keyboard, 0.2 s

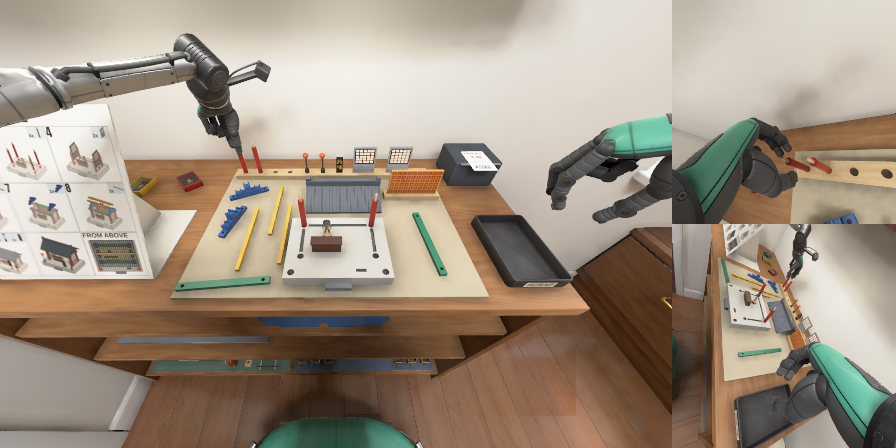R 330 202 223, -1 100 2, -77 -2 64, 31, tips 15 24 124, 24 69 125, 6 70 125, -10 40 66, -21 39 60. L -257 284 544, 1 100 0, 49 0 -87, 28, tips 15 -25 125, 24 -68 125, 6 -69 125, -10 -40 66, -21 -39 59. Base. Head 0 33. Camera 390, 0 73 68, 100 0 0

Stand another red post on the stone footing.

L> d1 f13 j1
